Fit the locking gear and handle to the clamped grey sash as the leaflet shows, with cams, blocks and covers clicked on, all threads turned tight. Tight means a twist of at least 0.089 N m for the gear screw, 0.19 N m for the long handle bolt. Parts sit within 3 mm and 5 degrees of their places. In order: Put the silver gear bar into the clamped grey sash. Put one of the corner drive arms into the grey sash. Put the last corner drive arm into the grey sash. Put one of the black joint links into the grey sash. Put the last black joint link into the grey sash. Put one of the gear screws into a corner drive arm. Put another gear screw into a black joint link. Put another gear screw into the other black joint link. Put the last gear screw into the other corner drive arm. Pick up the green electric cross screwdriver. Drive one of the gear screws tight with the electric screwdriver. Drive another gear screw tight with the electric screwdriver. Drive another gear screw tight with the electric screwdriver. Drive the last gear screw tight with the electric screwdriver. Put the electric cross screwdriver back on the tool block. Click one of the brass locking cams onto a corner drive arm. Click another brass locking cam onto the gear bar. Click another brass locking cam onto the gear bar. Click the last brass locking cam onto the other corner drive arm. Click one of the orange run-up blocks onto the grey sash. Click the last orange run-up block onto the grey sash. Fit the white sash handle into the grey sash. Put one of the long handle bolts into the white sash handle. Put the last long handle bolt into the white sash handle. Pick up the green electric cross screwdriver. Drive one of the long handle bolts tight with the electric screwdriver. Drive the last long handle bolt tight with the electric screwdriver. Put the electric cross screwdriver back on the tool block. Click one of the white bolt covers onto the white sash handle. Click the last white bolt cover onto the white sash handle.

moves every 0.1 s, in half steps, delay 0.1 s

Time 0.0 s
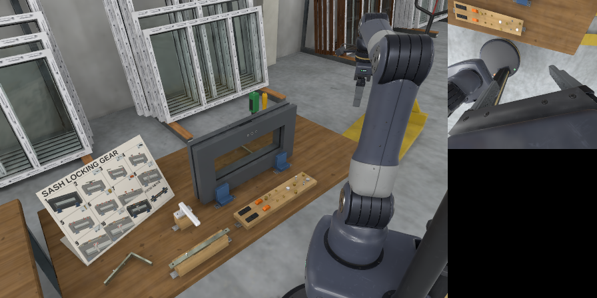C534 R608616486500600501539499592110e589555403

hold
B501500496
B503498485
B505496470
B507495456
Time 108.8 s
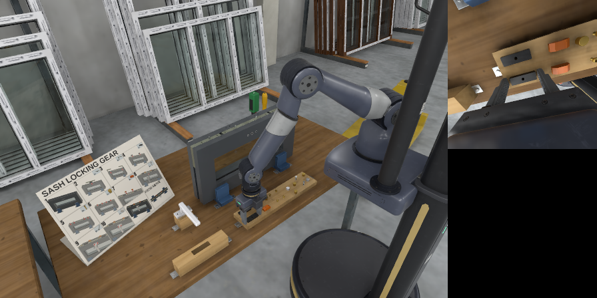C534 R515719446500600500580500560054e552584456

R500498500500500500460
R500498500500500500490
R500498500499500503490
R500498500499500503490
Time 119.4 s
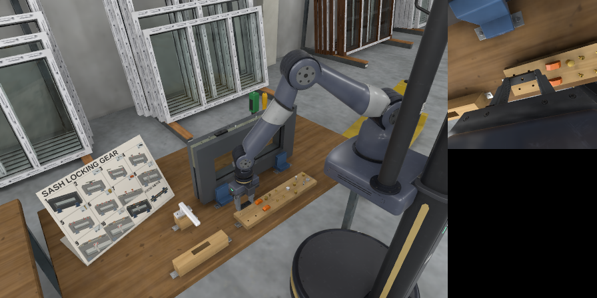C534 R509709458500600500580500560053e555575466

R523420555
R527418554
R527418554
R526416552
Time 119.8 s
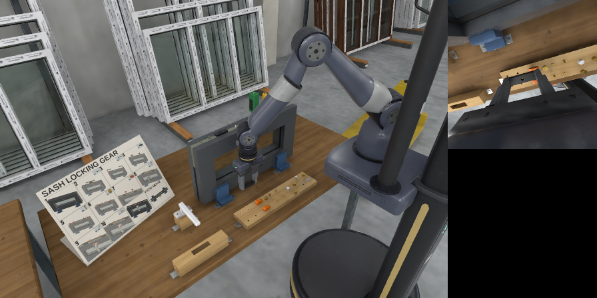C534 R514691470499600500580500560053e565561474

R528416549
R529416547
R529416547
R529418549
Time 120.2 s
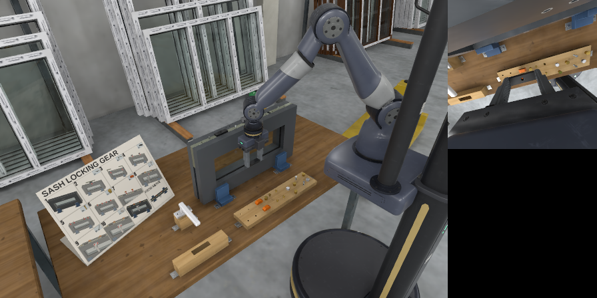C534 R520672481499600500580500560053e579548480

R530420551
R532422556
R534428560
R535440568
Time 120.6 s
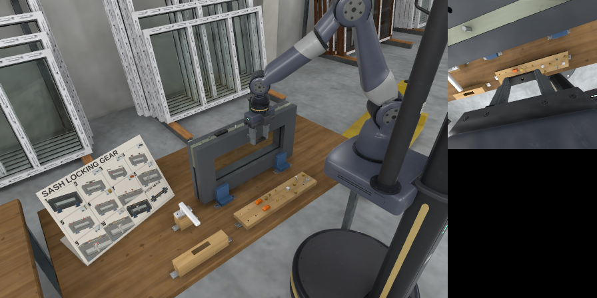C534 R526655493500600500580500560053e593540484

R534450577
R534466588
R533480592
R530494594500500500500
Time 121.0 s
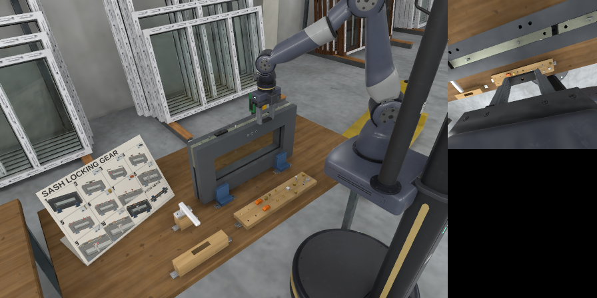C534 R534646511500600500580500560053e600538489

R524504589
R518510570
R512512549
R507508525
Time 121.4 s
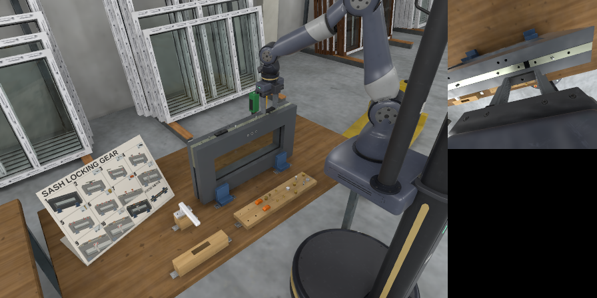C534 R538647529500600500580500560053e600539495

R503502507
hold
hold
hold
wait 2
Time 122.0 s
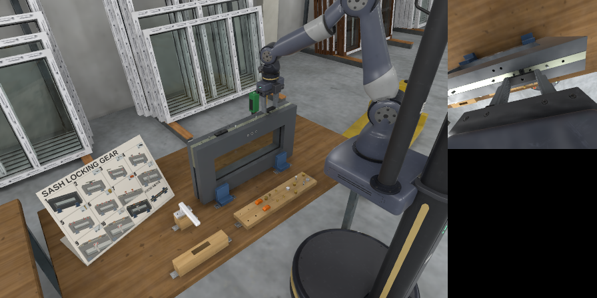C534 R539647531500600500580500560053e599540496

R500502504
R498506507
R498508505500498500500
R501506502
R502508499500500500500
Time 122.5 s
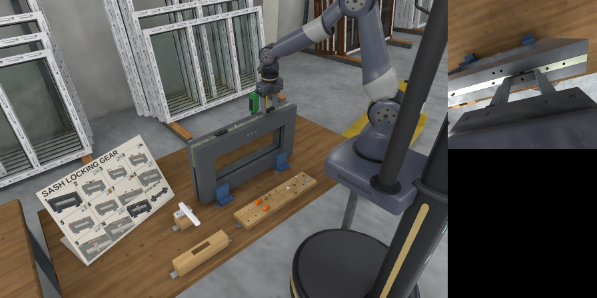C534 R538649532500600500580500560053e598540497

R504512499
R502510499
hold
hold
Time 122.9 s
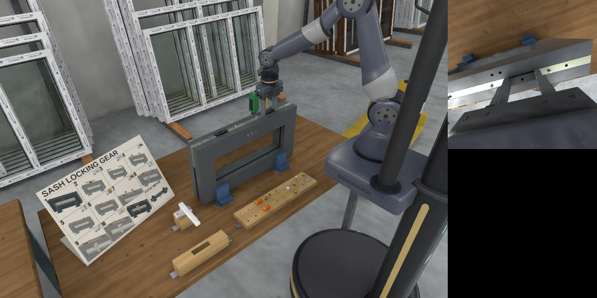C534 R538651532500600500580500560053e597541497

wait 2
R503500501500500500510
R503500501500500500508
hold
R502498499
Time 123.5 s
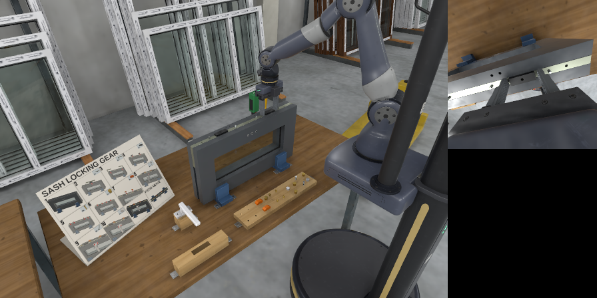C534 R538651532501600500580499560061e597541497

hold
hold
R504480499
R505464492
R512466470
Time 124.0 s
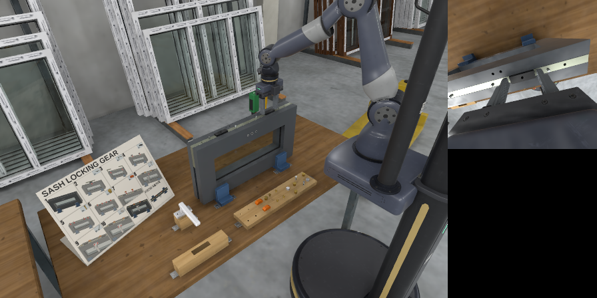C534 R538647531500600500580500560061e599540496

R518480448
R525492426
R528506412500500500460
R526522411500500500460
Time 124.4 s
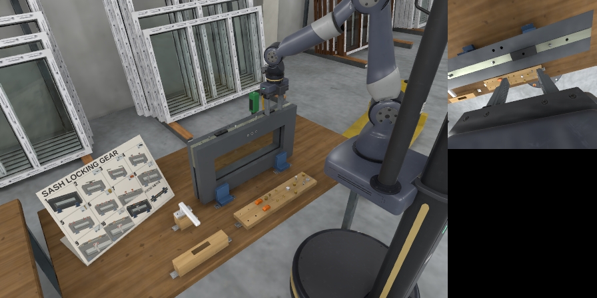C534 R543645515500600501580499560057e606536488

R523536416498500501461
R519554422
R514564430
R510574438
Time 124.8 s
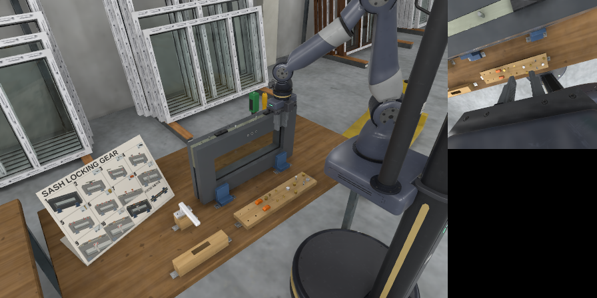C534 R547657498500600500580500560021e604536484

R507578446
R505584451
R504586454
R504586455
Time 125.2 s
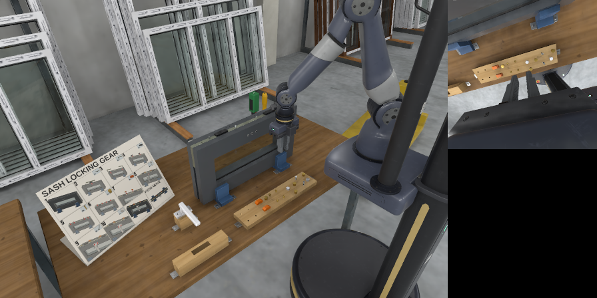C534 R548675486500600500580500560018e589542482

R502584456
R505586457500500500500
R507588457
R507588463
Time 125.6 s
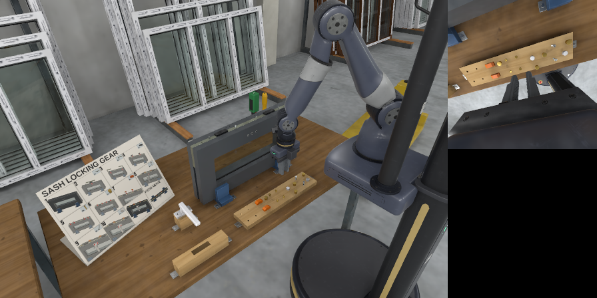C534 R548695476501600500580499560018e571554477

R506584472
R504568483
R502548493
R501526497501502502500
